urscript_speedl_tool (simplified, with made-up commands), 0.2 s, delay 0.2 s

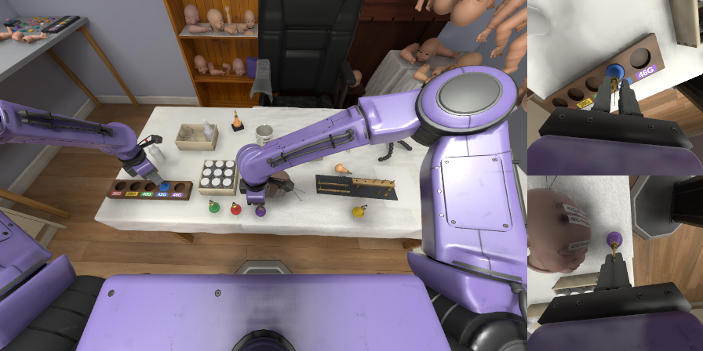R -20 536 237, 0 100 0, -1 0 -100, 4. L -398 561 336, 0 100 0, 73 0 -68, 18. Base. Head 0 58. Camera 652, 0 85 53, 100 0 0

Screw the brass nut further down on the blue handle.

right: speedl(in_tool([0.000, 0.000, 0.057, 0.00, 0.00, 0.00]), a=5)
right: rq_move(254)
left: speedl(in_tool([0.000, 0.001, 0.011, 0.00, -0.01, 2.06]), a=5)
left: rq_move(252)
set_base([0.000, 0.000, 0.00])
set_head([0.00, 0.00])
